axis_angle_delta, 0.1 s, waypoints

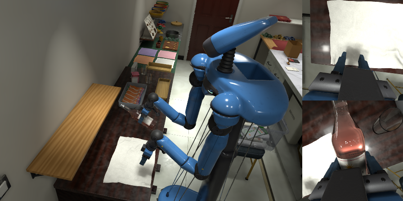R 408 -319 148, 27 -14 -95, -47 -88 0, 75. L 417 44 105, 31 0 -95, -32 -94 -10, 40. Base. Camera 524 1007 1247, -10 -81 -57, -99 8 7

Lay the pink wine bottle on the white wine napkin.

right position: -0.4 0.1 0.5; rotation: -0.59 0.17 -0.79 0.1; gripper: 6.5
left position: -0.3 0.0 0.1; rotation: -0.20 -0.35 0.91 0.5
base: 0.7 7.7 7.7
